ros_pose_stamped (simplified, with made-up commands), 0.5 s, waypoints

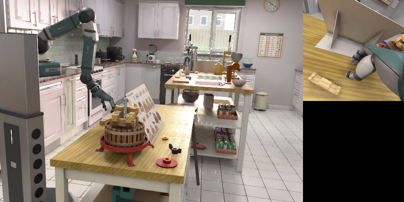R 238 -386 113, 31 0 -95, -3 -100 0, 34, tips 15 22 124, 22 71 125, 4 72 125. Base. Camera -1093 -1383 531, 86 46 -21, 47 -88 4
pose: {position: {x: 0.2382, y: -0.3856, z: 0.1131}, orientation: {x: 0.988, y: -0.014, z: 0.156, w: 0.000}}
gripper: {position: 0.0345}
thumb: {thumb_x: 0.0151, thumb_y: 0.0219, thumb_z: 0.1239}
index: {index_x: 0.0217, index_y: 0.0711, index_z: 0.1249}
middle: {middle_x: 0.0040, middle_y: 0.0716, middle_z: 0.1252}
base: {forward: 0.0000, left: 0.0000, turn_left: 0.000}

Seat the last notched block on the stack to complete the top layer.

pose: {position: {x: 0.2377, y: -0.3857, z: 0.1133}, orientation: {x: 0.988, y: -0.013, z: 0.157, w: 0.000}}
gripper: {position: 0.0346}
thumb: {thumb_x: 0.0152, thumb_y: 0.0218, thumb_z: 0.1239}
index: {index_x: 0.0223, index_y: 0.0719, index_z: 0.1250}
middle: {middle_x: 0.0043, middle_y: 0.0723, middle_z: 0.1253}
base: {forward: 0.0152, left: -0.0001, turn_left: -0.018}
